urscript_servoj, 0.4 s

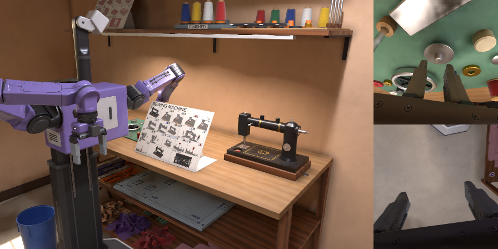R joints 151 58 49 129 -28 -101 90, 368 -210 1035, 0 0 -100, 0 100 0, 94. L joints 150 63 -109 92 47 -63 115, -183 603 852, -30 -35 -89, 76 -65 0, 30. Torso joints 708. Base. Camera 1244 -772 1445, -60 74 -29, 78 63 1
servoj([2.6333, 1.0189, 0.8549, 2.2571, -0.4889, -1.7679, 1.5623]) # right
rq_move(0) # right
servoj([2.6106, 1.1065, -1.9092, 1.6068, 0.8216, -1.1006, 2.0049]) # left
rq_move(173) # left
set_torso([0.708])
set_base([0.000, 0.000, 0.0000])

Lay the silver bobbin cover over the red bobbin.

servoj([2.6101, 1.1228, -1.8970, 1.6004, 0.8204, -1.0884, 2.0155]) # left
